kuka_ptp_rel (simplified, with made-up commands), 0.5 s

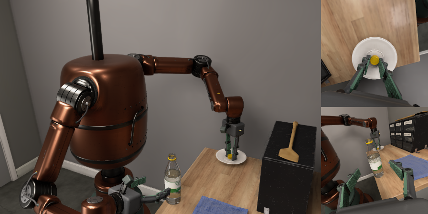R joints -14 32 25 102 -69 91 -81, 365 -322 138, 33 91 -26, 94 -34 0, 104. L joints 77 48 -86 100 83 -72 117, 593 151 28, 0 0 -100, -74 67 0, 30. Torso joints 465. Camera 681 -1087 770, -32 87 -37, 94 33 -4

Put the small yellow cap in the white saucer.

L: PTP_REL {A1 -0.15, A2 -0.02, A3 -0.07, A4 0.01, A5 -0.26, A6 0.17, A7 0.03}
L: GRIP(44.1)
